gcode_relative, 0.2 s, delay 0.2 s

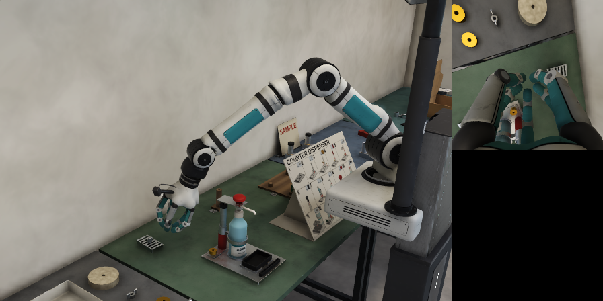R 507 542 150, 27 24 -93, 36 -92 -14, 21, tips 0 -18 146, 18 -6 147, 11 15 146, -11 15 147, -17 -6 147. Base. Camera -439 1542 943, 55 -75 -37, -79 -61 3

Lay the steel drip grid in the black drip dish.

G91 G1 X44.1 Y-16.2 Z-16.1 A2.5 B9.0 C-16.2 S21.0
